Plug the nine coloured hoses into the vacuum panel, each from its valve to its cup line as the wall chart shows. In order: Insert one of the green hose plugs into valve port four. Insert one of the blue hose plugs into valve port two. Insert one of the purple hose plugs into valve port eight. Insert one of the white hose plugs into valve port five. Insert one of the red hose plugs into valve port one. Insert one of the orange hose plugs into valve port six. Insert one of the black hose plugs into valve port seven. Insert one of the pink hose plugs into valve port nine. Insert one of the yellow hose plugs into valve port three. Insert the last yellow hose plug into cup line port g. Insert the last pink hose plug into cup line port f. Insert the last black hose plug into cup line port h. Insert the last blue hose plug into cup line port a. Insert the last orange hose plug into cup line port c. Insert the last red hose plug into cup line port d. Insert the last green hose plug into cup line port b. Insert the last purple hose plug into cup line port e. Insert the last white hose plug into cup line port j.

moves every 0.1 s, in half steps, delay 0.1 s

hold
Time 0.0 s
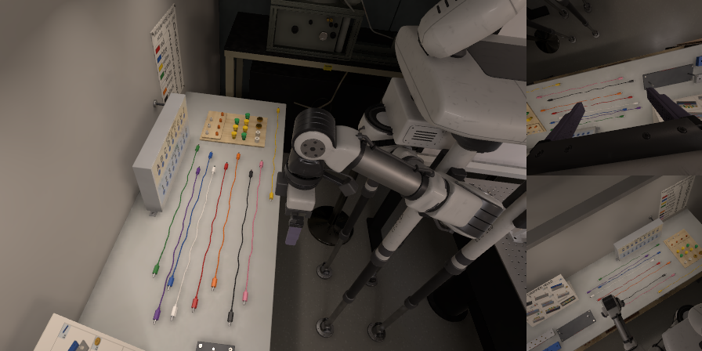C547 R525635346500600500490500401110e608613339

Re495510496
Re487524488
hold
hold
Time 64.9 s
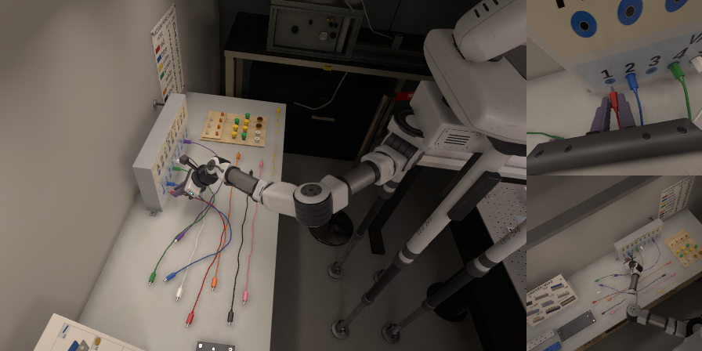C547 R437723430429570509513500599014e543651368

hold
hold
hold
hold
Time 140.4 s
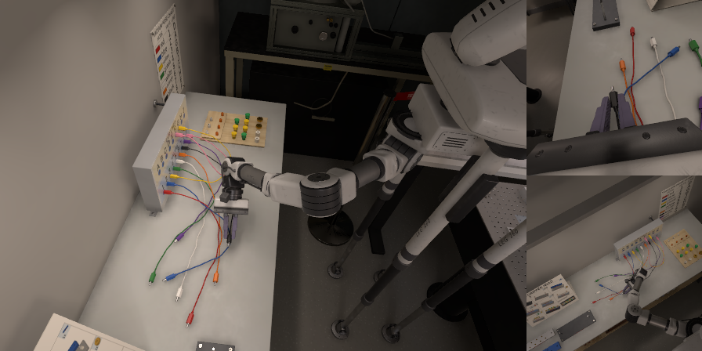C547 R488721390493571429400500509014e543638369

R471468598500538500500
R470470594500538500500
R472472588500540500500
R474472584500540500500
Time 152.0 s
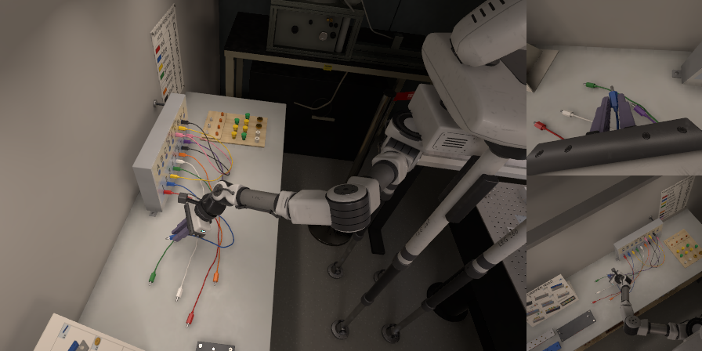C547 R447714386431570482475500597014e557632354

R502450605500530500500e489464521
R502450607502528501500e488464525
R500450606500528500500
R498452605500526500500e485484522
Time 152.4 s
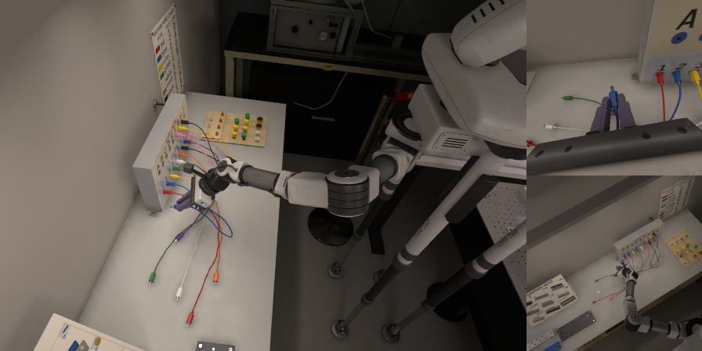C547 R448705405429570495493500600014e555626358

R496454604501524498500e478502521
R483468595503518499500e472510527
R467484580500512500500e462510541
R458502550500506500500e465514538
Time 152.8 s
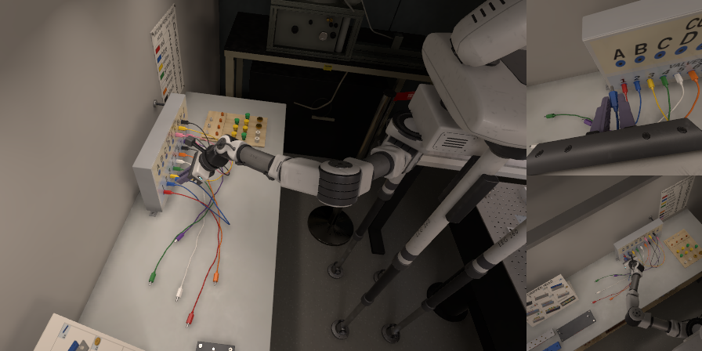C547 R445696426429571506508500600014e551625363

R459510522e473518528
R471508503e486514514
R485502500e493508506
Re499500502
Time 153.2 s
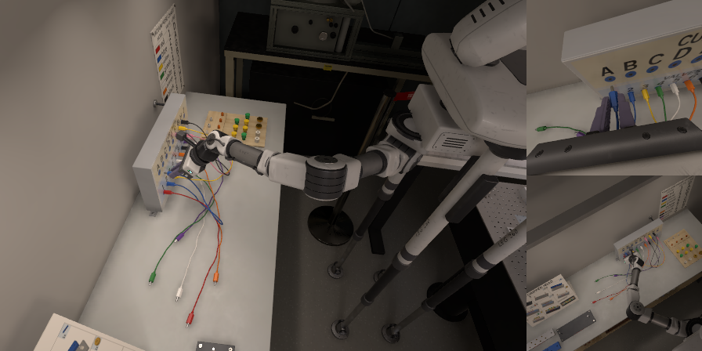C547 R438698430430571507510500599014e545628369

hold
hold
hold
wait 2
R491500501500502500500
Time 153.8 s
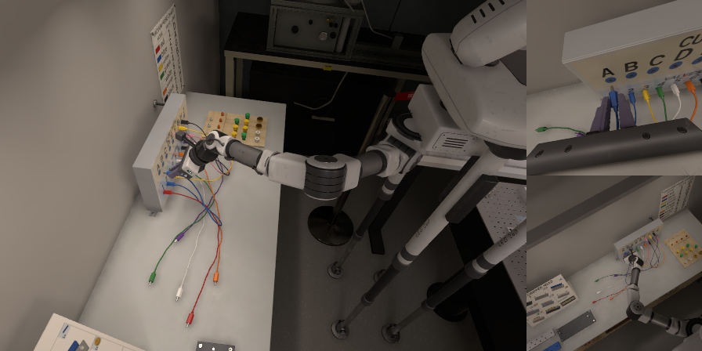C547 R438698430429571507510500600014e544628370

R485500500
R482500501500502500500
R482500501
R482500501
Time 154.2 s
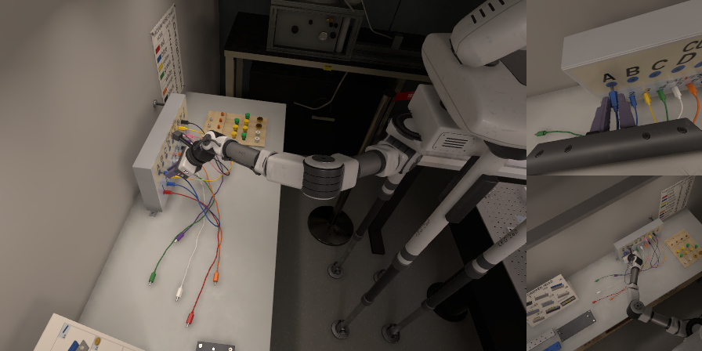C547 R435698430430571508511500599014e543629371

R480500501
R476500501
R475500503
R478500502
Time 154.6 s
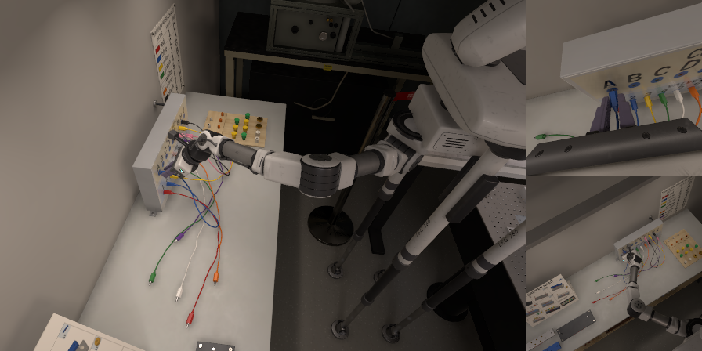C547 R432698431430571508511500599014e542630373

R480500502
R485500500
R487500501
R494500500
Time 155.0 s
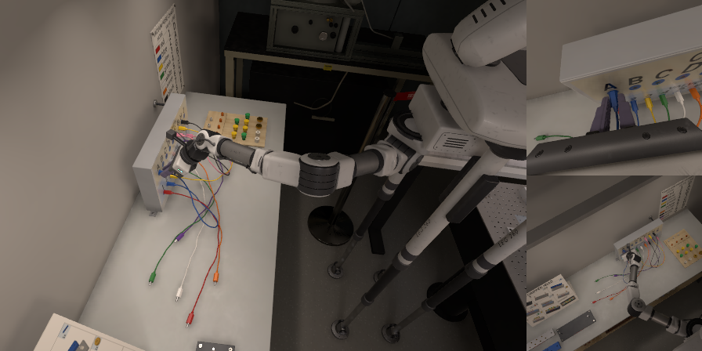C547 R431698431431572508511500599014e541630374

R503500499
R504500500
hold
hold
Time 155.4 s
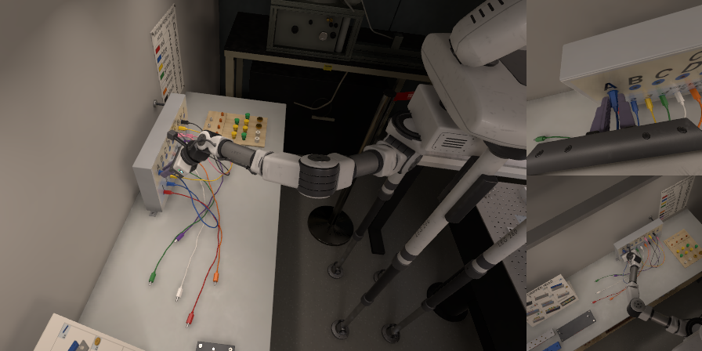C547 R431698431429570508511500599014e542630373

R500498500
hold
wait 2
R503500499500500500510
hold
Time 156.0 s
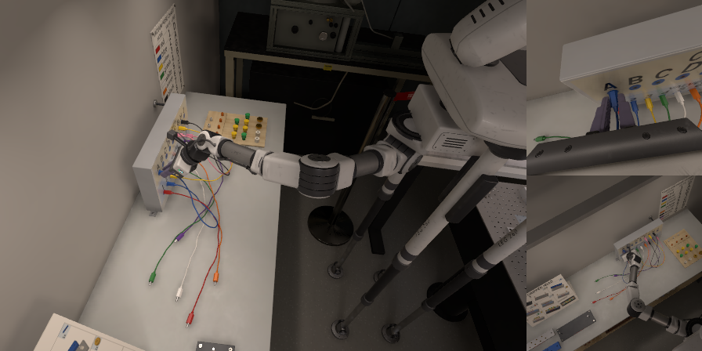C547 R431698431430571508511500599014e541630373

hold
hold
R500498500
R512484496
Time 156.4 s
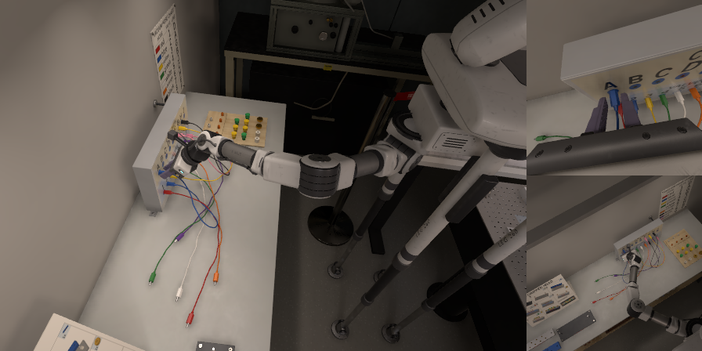C547 R432698430430571508511500599024e542630373

R530466491500498500504
R547464470500488500500
R556476447500474500500
R555496434500464500500
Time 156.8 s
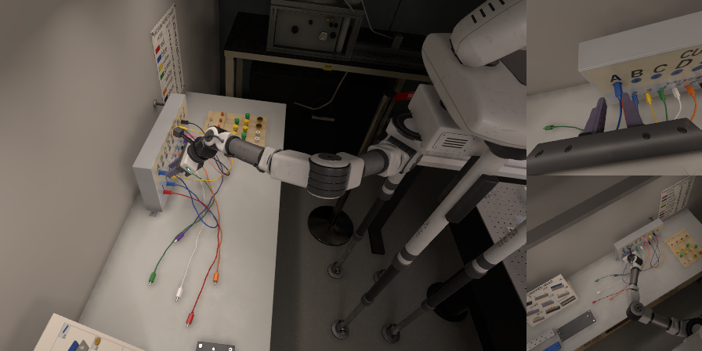C547 R439692426429571504506500600028e546626369

R547512433500460500500
R539520436500460500500
R535524441500462500500e507498492
R534524443500462500500
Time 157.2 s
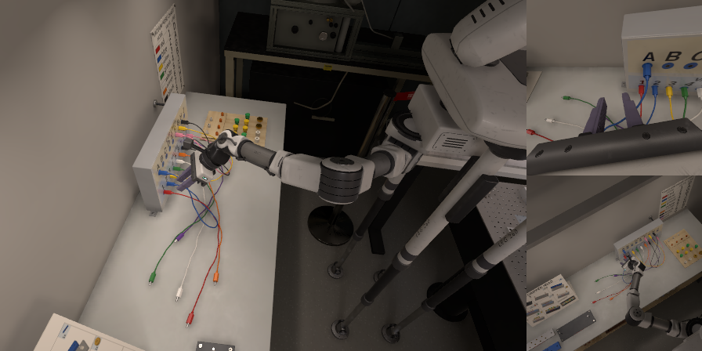C547 R448694413431570485478500598028e551623364

R534522445500460500500
R532520448498460499500
R530520448498460499500
R529520449500462500500
